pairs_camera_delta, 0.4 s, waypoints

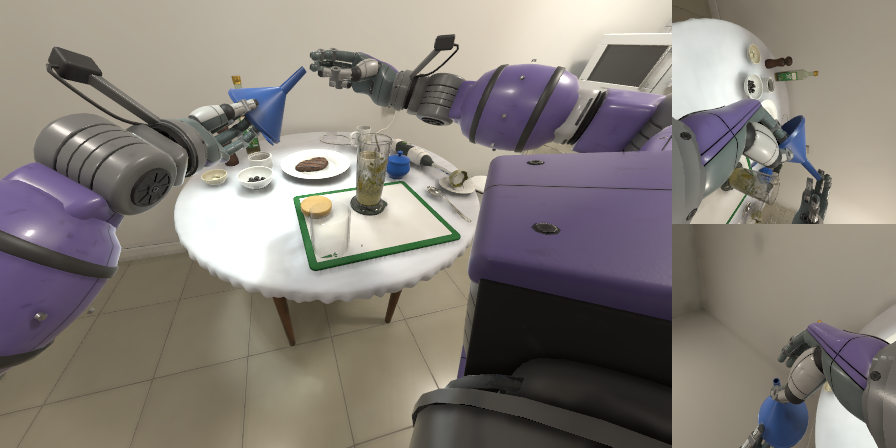R -26 -280 399, -95 14 -28, -29 -74 61, 40, tips 15 19 124, 24 74 126, 6 75 125, -10 40 66. L -142 -189 367, 62 -67 41, 53 -3 -85, 0, tips 15 -40 124, 21 -53 125, 4 -53 125, -13 -57 121. Camera 1156, 0 -77 -64

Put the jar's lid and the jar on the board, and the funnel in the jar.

R: position x=+35 y=-32 z=+2 rotation rx=+0.0 ry=-0.1 rz=+0.0 grip=+19 thumb thumb_x=+0 thumb_y=-10 thumb_z=+0 index index_x=+0 index_y=+10 index_z=+0 middle middle_x=+0 middle_y=+10 middle_z=+0 ring ring_x=+0 ring_y=+0 ring_z=-1 | L: position x=+5 y=+4 z=-1 rotation rx=+0.9 ry=-2.7 rz=+4.7 thumb thumb_x=+1 thumb_y=-13 thumb_z=-5 index index_x=-1 index_y=+8 index_z=-4 middle middle_x=-1 middle_y=+4 middle_z=-2 ring ring_x=+0 ring_y=+0 ring_z=+0
